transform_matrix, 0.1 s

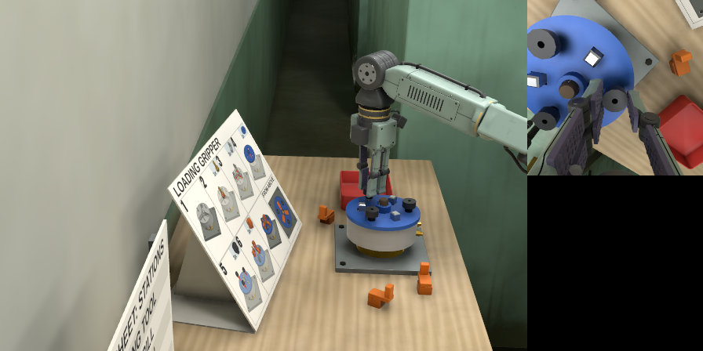R 634 244 995, 0 0 -100, 84 -54 0, 26. Base. Camera 291 1678 1656, 34 -85 -40, -93 -38 0
matrix: 0.541 0.841 -0.002 0.634 0.841 -0.541 0.004 0.244 0.002 -0.003 -1.000 0.995; gripper: 0.026
base: 0.000 0.000 0.000

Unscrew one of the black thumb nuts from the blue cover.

matrix: 0.543 0.840 -0.002 0.634 0.840 -0.543 0.004 0.244 0.002 -0.003 -1.000 1.004; gripper: 0.017
